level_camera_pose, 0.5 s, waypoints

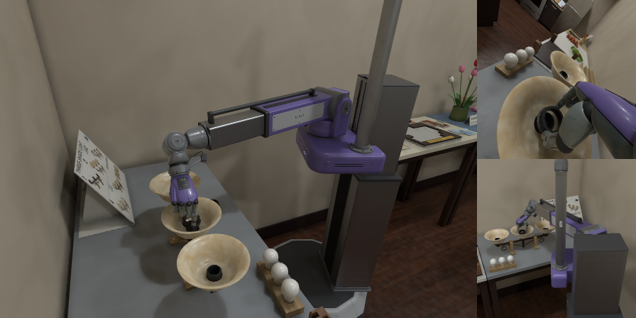R -137 559 720, 0 100 0, 36 0 -93, 25, tips 15 14 122, 15 75 123, 7 33 70, -8 29 64, -17 31 56. Base. Camera 726, 1 44 90, 100 -1 0
R466640430500600500536500407025t500500500i500500500m500500500r500500500l500500500 B500500500

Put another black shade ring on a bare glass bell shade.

R466643430500600500536500407010t501523495i502477496m500500501r500500499l500500501
